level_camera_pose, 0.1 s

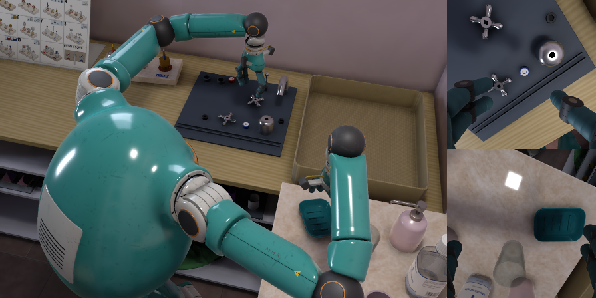R 255 934 677, -1 100 0, -19 0 98, 126, tips 0 -75 146, 12 74 147, -12 74 147. L 104 1015 1232, 0 100 0, 55 0 -83, 62, tips 0 40 145, 12 -39 147, -12 -39 146. Base. Camera 1187, 1 73 68, 100 -1 0
R564733419499600500481500598126t500500500i500500500m500500500 L526754558500600500555500417062t500500500i500500500m500500500 B500500500

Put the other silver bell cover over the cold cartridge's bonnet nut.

L536762552500600500553500415063
